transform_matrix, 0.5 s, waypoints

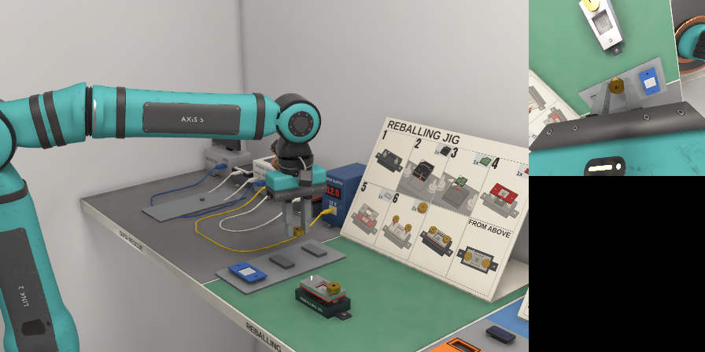R 385 -337 123, 1 0 -100, -80 59 0, 24. Camera -670 -911 632, 81 50 -31, 51 -86 -4
matrix: -0.593 -0.805 0.008 0.385 -0.805 0.594 0.004 -0.337 -0.008 -0.005 -1.000 0.123; gripper: 0.024

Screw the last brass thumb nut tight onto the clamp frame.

matrix: -0.113 -0.994 0.000 0.346 -0.994 0.113 0.000 -0.389 0.000 0.000 -1.000 0.070; gripper: 0.020
